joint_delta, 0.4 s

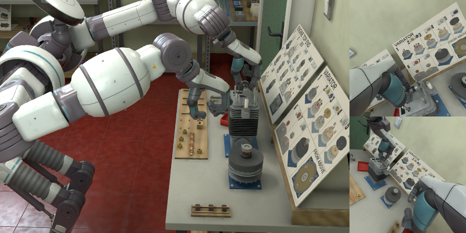R joints -15 105 72 101 99 -71 7, 720 -444 286, 0 0 -100, 94 34 0, 8, tips 24 38 133, 26 79 135, 8 54 93. L joints 144 11 -91 81 71 -85 75, 850 -143 244, 0 0 -100, -100 -9 0, 1, tips 21 -43 153, 24 -73 155, 9 -56 79. Torso joints 276. Base. Camera 686 -1513 896, -5 87 -49, 100 5 -1

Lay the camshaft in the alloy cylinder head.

R500500500500500500500501t500500500i500500500m501500500 L493503498510490505509499t502486496i502514496m500500500 B500500500
